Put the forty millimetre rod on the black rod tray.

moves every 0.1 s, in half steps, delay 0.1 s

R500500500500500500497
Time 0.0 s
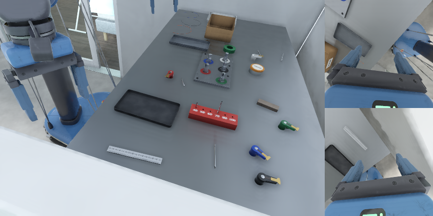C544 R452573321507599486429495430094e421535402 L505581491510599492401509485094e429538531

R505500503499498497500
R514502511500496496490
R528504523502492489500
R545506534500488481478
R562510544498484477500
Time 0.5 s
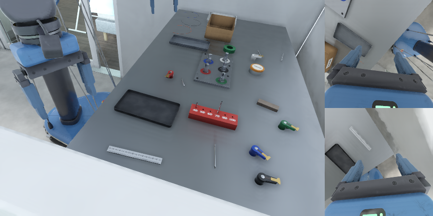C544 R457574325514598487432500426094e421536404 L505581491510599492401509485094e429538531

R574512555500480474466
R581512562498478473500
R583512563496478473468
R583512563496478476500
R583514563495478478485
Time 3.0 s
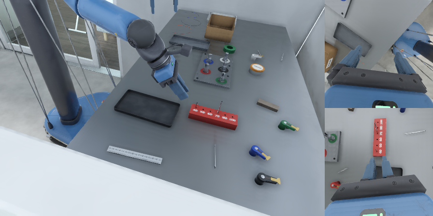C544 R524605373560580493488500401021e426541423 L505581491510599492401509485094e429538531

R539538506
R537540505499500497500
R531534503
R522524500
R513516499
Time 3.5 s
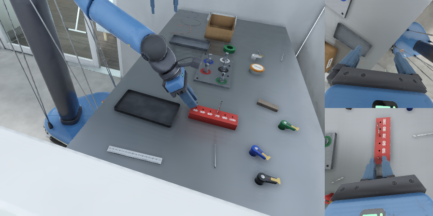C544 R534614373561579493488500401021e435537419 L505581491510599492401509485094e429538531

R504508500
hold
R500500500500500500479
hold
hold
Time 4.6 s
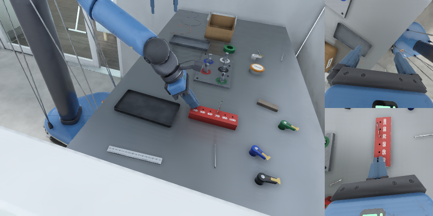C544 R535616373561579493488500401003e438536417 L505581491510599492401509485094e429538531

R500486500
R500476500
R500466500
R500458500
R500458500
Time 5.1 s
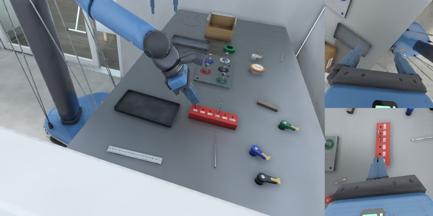C544 R535610373561579493488500401003e436537419 L505581491510599492401509485094e429538531

R500470500
R502480501
hold
R500498500
hold
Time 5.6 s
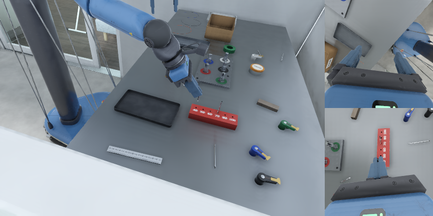C544 R535604373561579493488500401003e434538420 L505581491510599492401509485094e429538531

hold
R494498501494496501500
R490494501489490502500
R483492501479480503500
R476490501469472504500
R466490504460464507500
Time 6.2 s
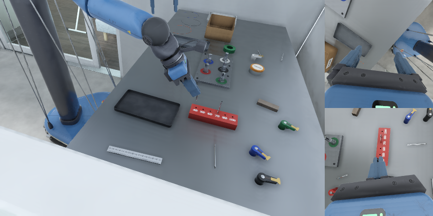C544 R533603373560579491494494400003e432539421 L505581491510599492401509485094e429538531

R459490505453458510500
R455492504451454514500
R455494504450454515500
R455496504450452515500
R455498504450452518500
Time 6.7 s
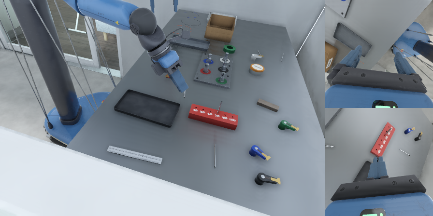C544 R523600375557580481533456417003e421542429 L505581491510599492401509485094e429538531

R455500504449454520500
R455500504451454521500
R455502504453454522500
R455504504453454525500
R455508504454454527500
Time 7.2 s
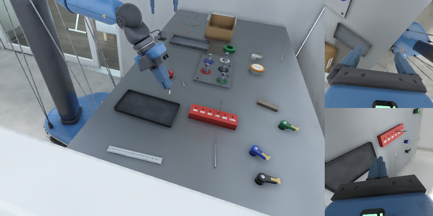C544 R509600376553578467574438473003e410543436 L505581491510599492401509485094e429538531

R457514503454454527500
R460520503454454527500
R462524504454456530500
R467528503458458532500
R473530502461460532500
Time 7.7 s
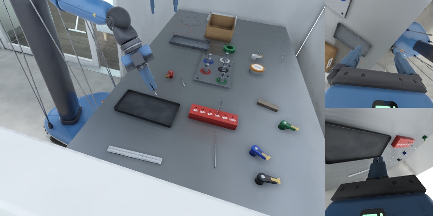C544 R497604377549575456587463533003e400543441 L505581491510599492401509485094e429538531

R481528500467466526500
R488524500474474522500
R492518502483482515500
R494510501489490510500
R497506501495496504500
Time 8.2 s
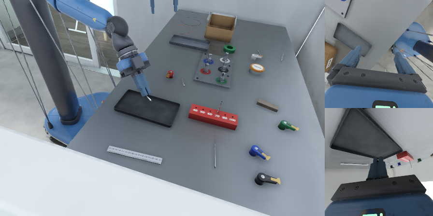C544 R493611378545573449577497563003e398543442 L505581491510599492401509485094e429538531

hold
hold
R500510500
R500522500
R500532500502498501500
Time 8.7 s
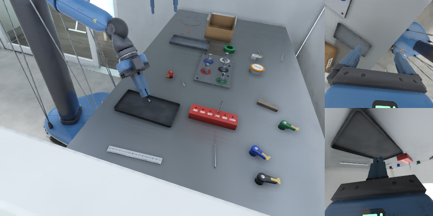C544 R492613378545573448576500565003e399543442 L505581491510599492401509485094e429538531

R500536500
R500530500
R500522500
R500510500
hold
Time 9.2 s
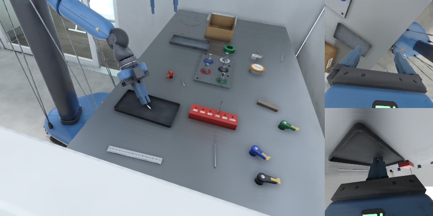C544 R492621378545573449576500565003e402543440 L505581491510599492401509485094e429538531

hold
R500500500500500500515
hold
hold
hold
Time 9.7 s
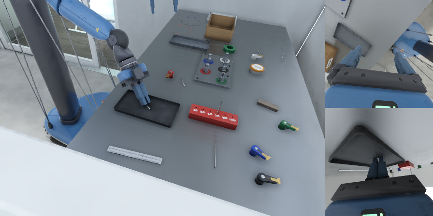C544 R492621378545573449576500565005e402543440 L505581491510599492401509485094e429538531

hold
hold
hold
R497490501
R495478504500500500508
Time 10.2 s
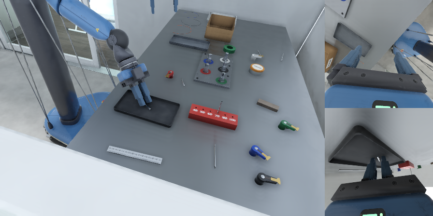C544 R492621378545573449576500566018e402543440 L505581491510599492401509485094e429538531

R492458509
R486442515500500500516
R477428525
R471424534
R472434532
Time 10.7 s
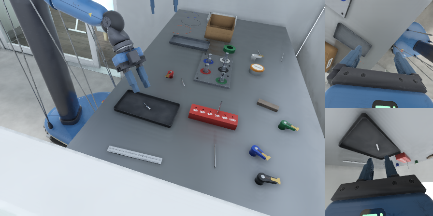C544 R489608382545573449576499565034e393542444 L505581491510599492401508485094e429538531

R477448525
R487470513
R497490505
hold
hold
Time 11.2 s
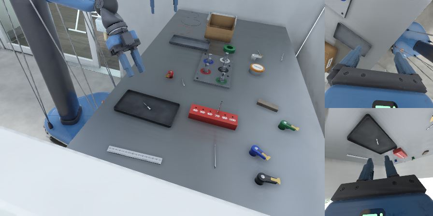C544 R484597387545573449576500566034e384540446 L505581491510599492401509485094e429538531

hold
hold
hold
hold
hold
hold
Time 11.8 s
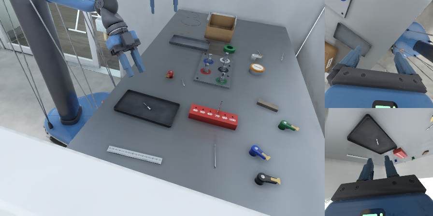C544 R484597387545573449576500565034e384540446 L505581491510599492401509485094e429538531

hold
hold
hold
hold
hold
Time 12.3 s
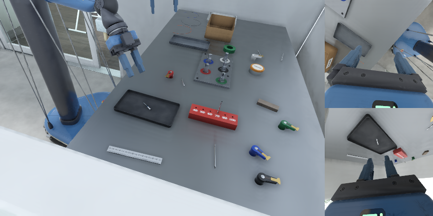C544 R484597387545573449576500565034e384540446 L505581491510599492401509485094e429538531

done
